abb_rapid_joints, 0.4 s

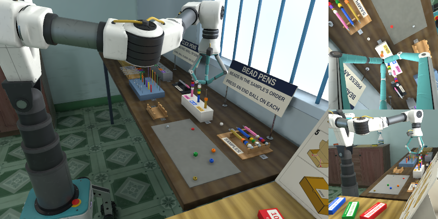R joints 81 16 -73 73 75 -100 -74, 694 -52 143, 0 -1 -100, -62 79 0, 6, tips 0 -9 166, 8 5 167, -9 5 167. Torso joints 346. Base. Camera 332 -883 506, 19 87 -46, 98 -22 0
MoveAbsJ [81.0,16.1,-73.4,73.4,75.0,-99.6,-73.8], vmax, fine, tool0;
g_MoveTo 6.2;
Set_thumb [0.0,-8.7,165.8];
Set_index [8.2,4.9,166.8];
Set_middle [-8.8,5.1,166.7];
Set_torso [345.7];
Set_base [0.0,0.0,0.0];

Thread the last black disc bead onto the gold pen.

MoveAbsJ [81.5,13.8,-73.5,69.8,74.9,-98.8,-75.0], vmax, fine, tool0;
g_MoveTo 0.0;
Set_thumb [0.0,3.1,158.8];
Set_index [-6.8,-3.3,156.8];
Set_middle [6.2,-4.0,156.7];
Set_base [0.1,-0.1,0.0];
